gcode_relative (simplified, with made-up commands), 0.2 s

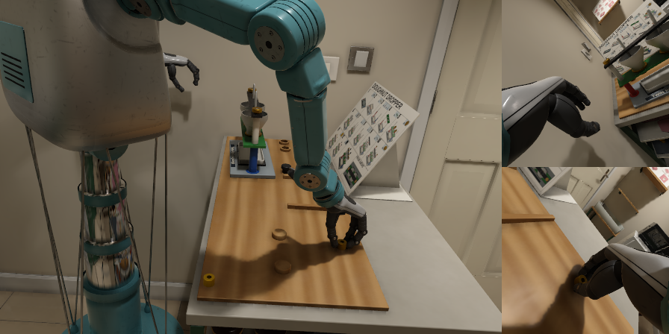R 267 -592 27, 0 -1 -100, 86 -50 1, 16, tips 15 31 125, 21 63 126, 4 62 125. L 438 181 213, 38 -17 -91, -82 39 -42, 39, tips 15 -20 125, 21 -73 126, 4 -74 125. Base. Camera -442 -932 532, 68 61 -41, 69 -72 7

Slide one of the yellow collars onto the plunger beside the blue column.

T1 G91 G1 X0.0 Y0.0 Z0.0 A0.0 B0.0 C0.0 S0.1
T1 M100 (thumb) 0.9 6.0 -1.4
T1 M100 (index) 0.1 -2.5 -0.7
T1 M100 (middle) 0.0 -1.4 -0.3
T2 G91 G1 X0.0 Y0.0 Z0.0 A0.0 B0.0 C0.0 S39.1
